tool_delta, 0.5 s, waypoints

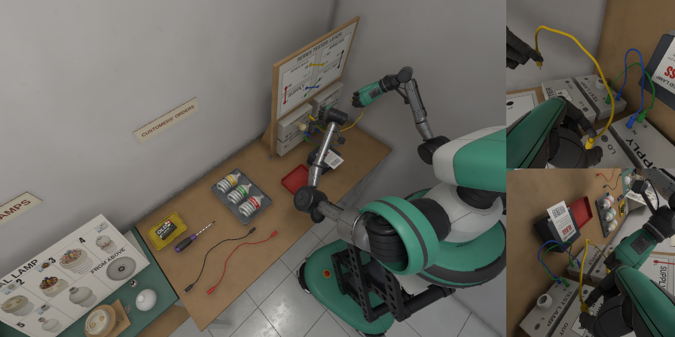R 437 787 865, -25 75 61, -78 22 -59, 2, tips 15 33 124, 16 55 125, 7 45 62, -10 43 56, -22 42 51. L 256 837 801, -57 70 43, -75 -22 -63, 5, tips 14 -30 124, 17 -57 123, 6 -44 74, -10 -40 66, -22 -39 60. Base. Camera 1053, -3 84 55, 100 4 0

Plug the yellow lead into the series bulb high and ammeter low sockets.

R499501503500500500499t501514496i502487495m500500500r500500500l500500500 L491502510499499499506t500501500i496487504m500500500r500500500l501500500
